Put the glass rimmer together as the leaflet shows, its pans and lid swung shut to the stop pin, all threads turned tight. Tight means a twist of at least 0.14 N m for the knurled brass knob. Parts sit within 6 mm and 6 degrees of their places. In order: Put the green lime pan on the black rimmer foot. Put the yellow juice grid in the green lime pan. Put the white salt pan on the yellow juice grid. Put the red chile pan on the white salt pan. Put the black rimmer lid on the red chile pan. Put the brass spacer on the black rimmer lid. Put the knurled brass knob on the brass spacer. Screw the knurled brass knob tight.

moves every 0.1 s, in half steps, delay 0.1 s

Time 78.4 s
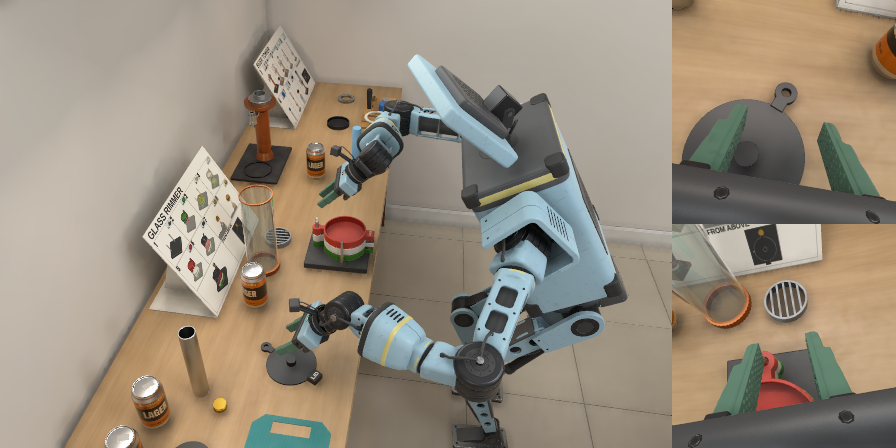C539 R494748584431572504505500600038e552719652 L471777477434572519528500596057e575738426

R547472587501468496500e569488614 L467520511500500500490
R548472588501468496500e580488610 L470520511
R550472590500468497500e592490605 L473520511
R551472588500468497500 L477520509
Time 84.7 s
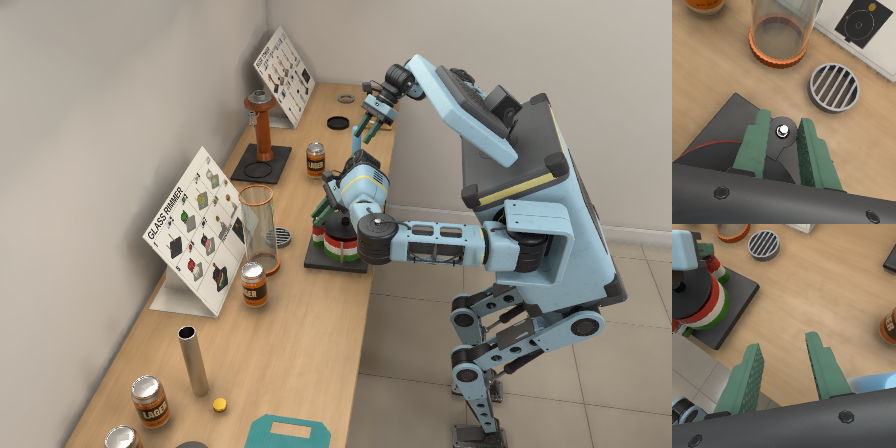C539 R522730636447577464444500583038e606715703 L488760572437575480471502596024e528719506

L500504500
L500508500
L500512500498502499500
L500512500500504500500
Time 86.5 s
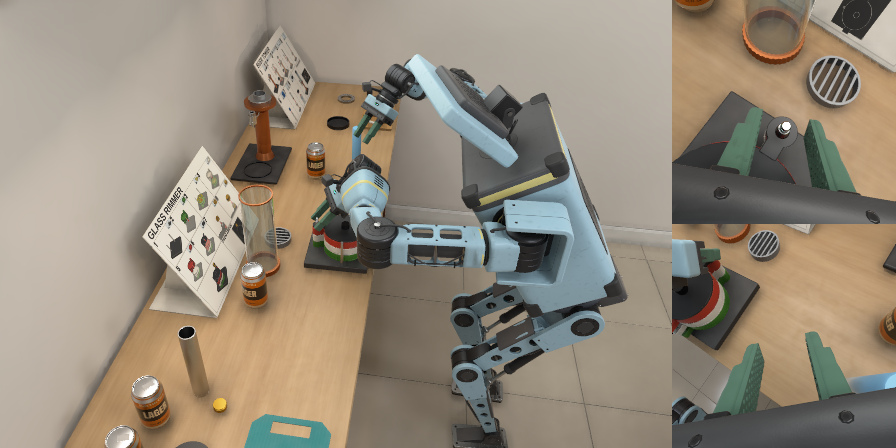C539 R522730637447577464444500583038e606715703 L488763572436575483476502597038e528721505

R494488516499516502500 L499462489500502500500
R490484521499522504504 L498456477500506500500
R489480525499528504500 L495462456500512500500
R488478532498534506504 L492472438501518498500
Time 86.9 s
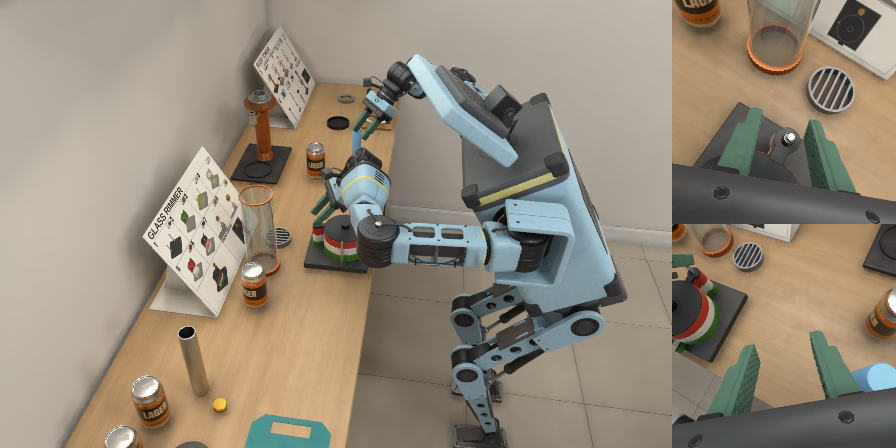C539 R521728640441575471455499589045e607715703 L488754569435575485480502598038e528717502

R487476534498536506500 L490490418501524498500
R489476535498536506503 L491506406501526498500
R490478536499534504500e498486499 L490514400501528498500
R493482539499534504500 L490514400500528500500
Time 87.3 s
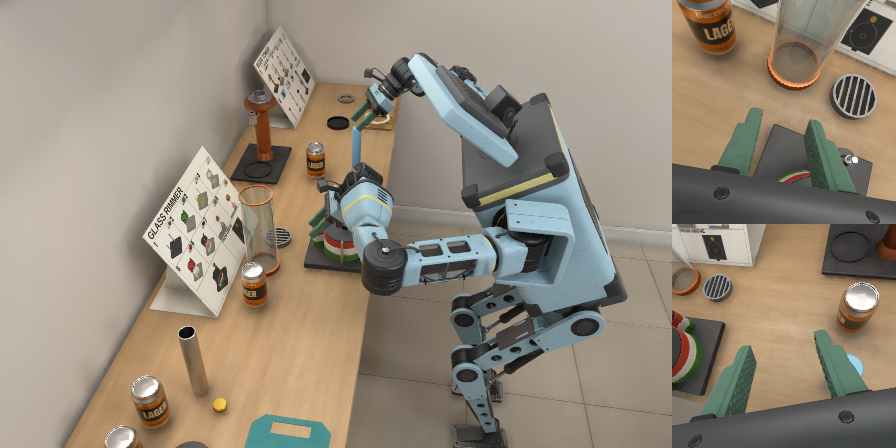C539 R518723648432572487481500598052e607714704 L486753551435576497497501600038e530716479

R498486543499536504500 L490514400500528500500
R501492545500536503500 L491516403501528498500
R504496551500536500500 L490512413501526498500
R507500553500536500500 L492510425500522500500
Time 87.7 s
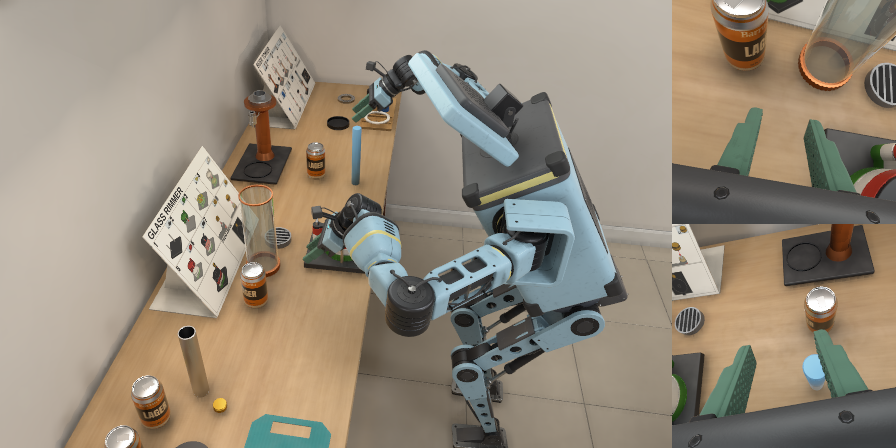C539 R518720657429570505507500600052e608712704 L484756529436576512518501598038e542719453

R509500555500536500500 L496508446500516500500
R508500552502536501500 L499504467500510500500
R508500546502532501500 L499502486
R506500539500526500500 L498500496
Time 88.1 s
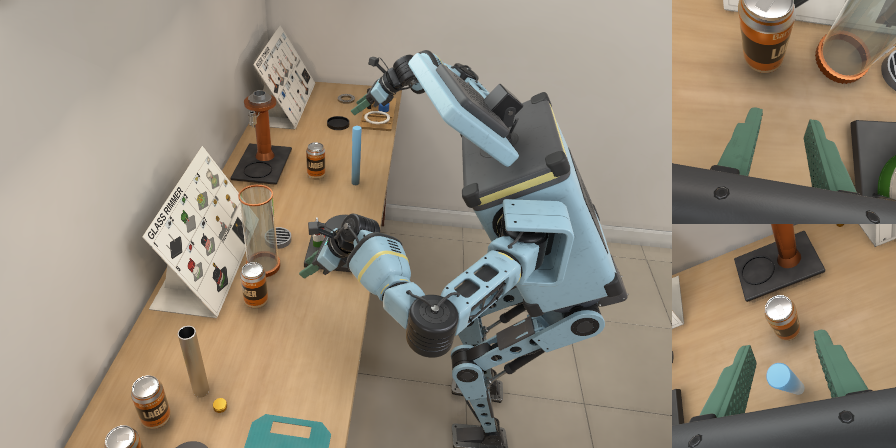C539 R519720669432570524533500594052e609712704 L483758519438576518529500596038e551719440

R505500528500518500500
R503500515500512500500
R501502508
hold
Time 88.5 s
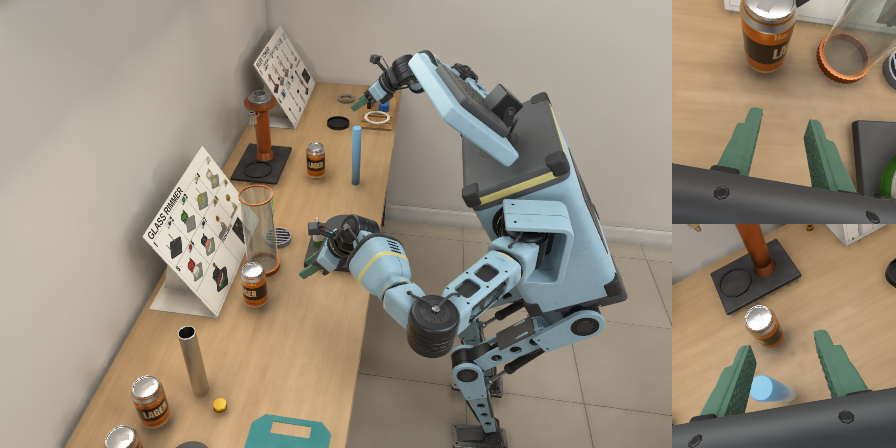C539 R520720674436570532544500590052e608712704 L483758519438576518529500596038e552719440

hold
hold
B502499502
B506494510
B513486521
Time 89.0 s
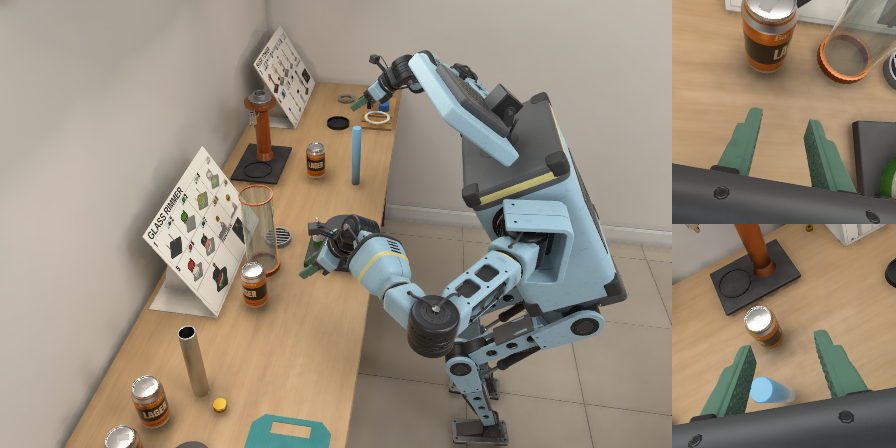C539 R519720674435570532544500590052e608712704 L483757519438576518528500596038e552719440

R497502503 B520479531
B526474539
B530470545
B532468548
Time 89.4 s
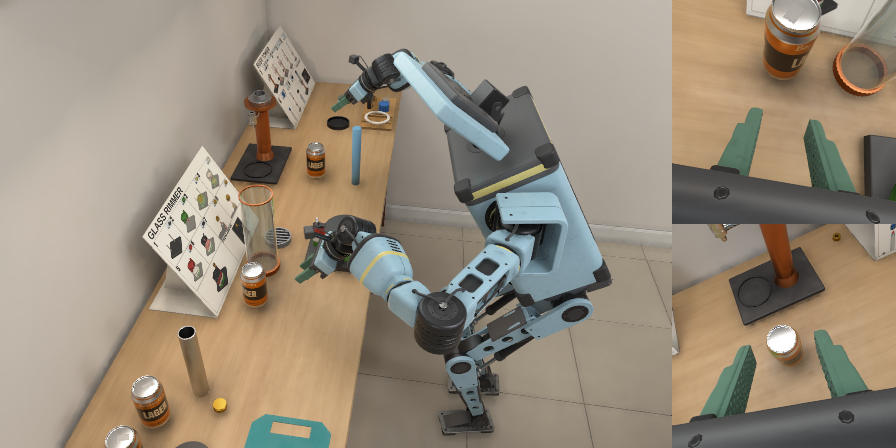C539 R501720672433570525535500594052e589712710 L480758514436576512519500598038e556719442

B532469548
B530470546
B527473542
B522478535
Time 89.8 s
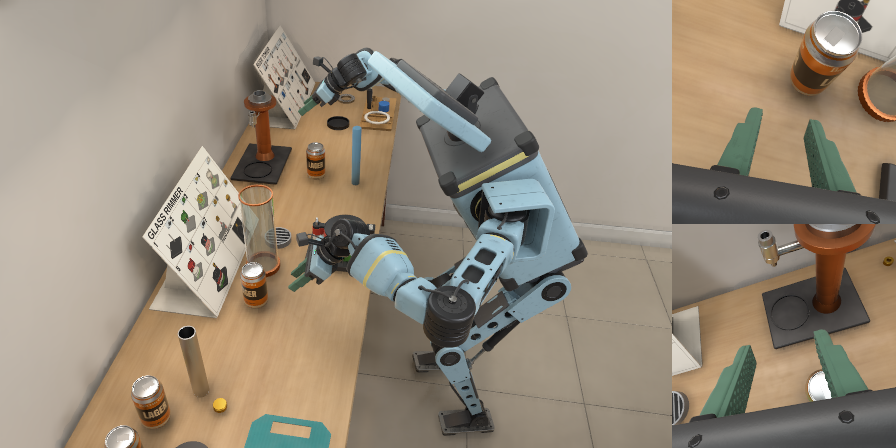C539 R474720666430570515521500598052e556712716 L476758507435576502504500600038e561719446

B516484525
B509490515
hold
hold
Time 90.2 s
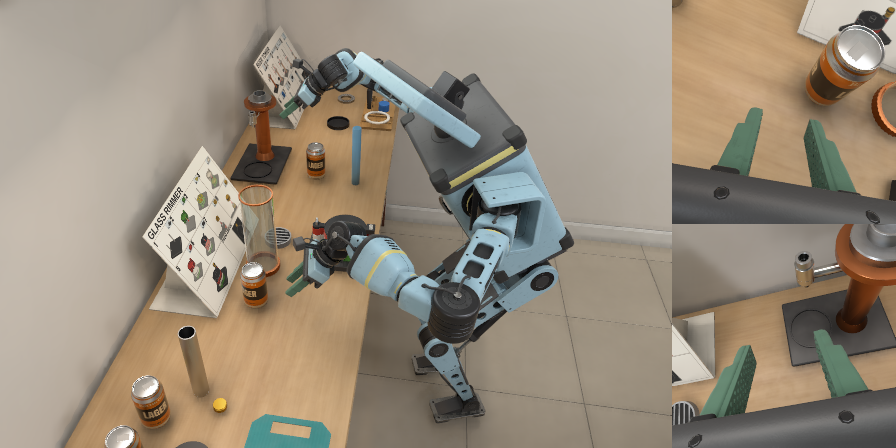C539 R461720662429570510514500599052e537712717 L474758503435576498498501600038e564719449

hold
hold
hold
hold
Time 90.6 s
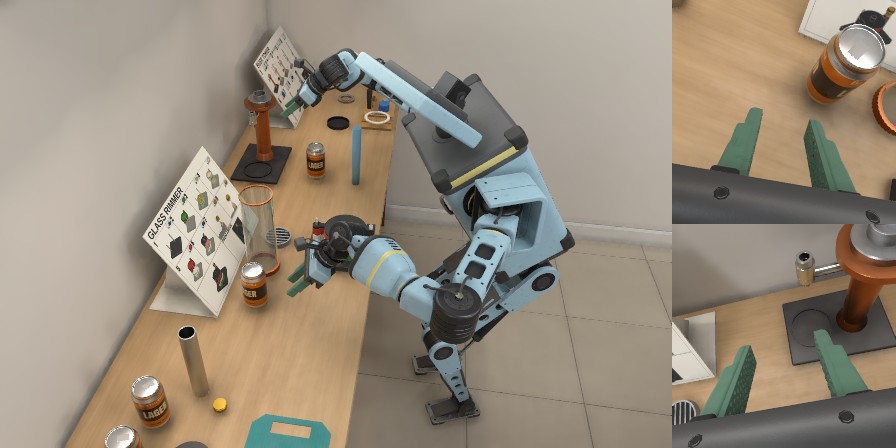C539 R462720662429570510515500599052e537712717 L475758503435576498498500600038e564719449

hold
R501504511500502500500
R504510527500504500500
R507516551500508500500
R510522572500510500500
